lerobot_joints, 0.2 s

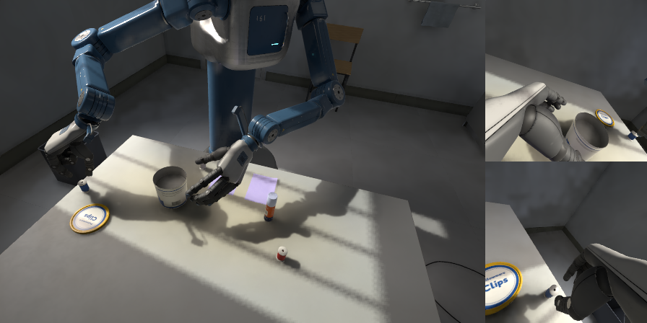R joints -49 54 42 115 28 -100 105, 310 -815 82, 0 0 -100, -32 -95 0, 23, tips 21 36 177, 22 97 178, 9 62 105, -14 57 94, -31 55 85. L joints 45 -3 -76 82 45 -32 66, 536 -471 120, -41 -72 -55, -87 50 0, 136, tips 21 12 176, 30 -145 178, 6 -145 178, -18 -146 173, -39 -143 148. Torso joints 345. Camera 1119 -658 717, -64 40 -66, 48 88 6
{"right_j1.pos": -48.7, "right_j2.pos": 54.2, "right_j3.pos": 42.0, "right_j4.pos": 114.6, "right_j5.pos": 28.4, "right_j6.pos": -99.6, "right_j7.pos": 104.9, "right_grip.pos": 17, "right_thumb_x.pos": 21.3, "right_thumb_y.pos": 35.5, "right_thumb_z.pos": 176.5, "right_index_x.pos": 21.6, "right_index_y.pos": 97.5, "right_index_z.pos": 178.2, "right_middle_x.pos": 8.7, "right_middle_y.pos": 61.9, "right_middle_z.pos": 105.1, "right_ring_x.pos": -14.1, "right_ring_y.pos": 57.2, "right_ring_z.pos": 93.6, "right_little_x.pos": -30.7, "right_little_y.pos": 55.5, "right_little_z.pos": 84.6, "left_j1.pos": 45.2, "left_j2.pos": -2.9, "left_j3.pos": -76.0, "left_j4.pos": 81.9, "left_j5.pos": 45.2, "left_j6.pos": -32.1, "left_j7.pos": 65.7, "left_grip.pos": 100, "left_thumb_x.pos": 21.3, "left_thumb_y.pos": 12.0, "left_thumb_z.pos": 176.3, "left_index_x.pos": 29.9, "left_index_y.pos": -145.1, "left_index_z.pos": 178.1, "left_middle_x.pos": 5.7, "left_middle_y.pos": -145.0, "left_middle_z.pos": 177.8, "left_ring_x.pos": -17.8, "left_ring_y.pos": -146.0, "left_ring_z.pos": 172.6, "left_little_x.pos": -39.1, "left_little_y.pos": -142.7, "left_little_z.pos": 148.2, "t1.pos": 345.3}

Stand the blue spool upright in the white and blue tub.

{"right_j1.pos": -47.6, "right_j2.pos": 54.8, "right_j3.pos": 39.5, "right_j4.pos": 113.3, "right_j5.pos": 27.9, "right_j6.pos": -98.4, "right_j7.pos": 105.9, "right_grip.pos": 17, "right_thumb_x.pos": 21.4, "right_thumb_y.pos": 35.5, "right_thumb_z.pos": 176.6, "right_index_x.pos": 20.7, "right_index_y.pos": 97.5, "right_index_z.pos": 178.4, "right_middle_x.pos": 8.6, "right_middle_y.pos": 61.9, "right_middle_z.pos": 105.7, "right_ring_x.pos": -14.1, "right_ring_y.pos": 56.9, "right_ring_z.pos": 93.6, "right_little_x.pos": -30.2, "right_little_y.pos": 55.8, "right_little_z.pos": 84.7, "left_j1.pos": 45.8, "left_j2.pos": -3.7, "left_j3.pos": -78.0, "left_j4.pos": 80.5, "left_j5.pos": 44.2, "left_j6.pos": -30.4, "left_j7.pos": 67.7, "left_grip.pos": 100, "left_thumb_x.pos": 21.4, "left_thumb_y.pos": 12.3, "left_thumb_z.pos": 176.5, "left_index_x.pos": 29.9, "left_index_y.pos": -145.2, "left_index_z.pos": 178.2, "left_middle_x.pos": 5.6, "left_middle_y.pos": -144.3, "left_middle_z.pos": 177.9, "left_ring_x.pos": -17.8, "left_ring_y.pos": -146.0, "left_ring_z.pos": 172.6, "left_little_x.pos": -39.3, "left_little_y.pos": -143.5, "left_little_z.pos": 147.5, "t1.pos": 345.6}
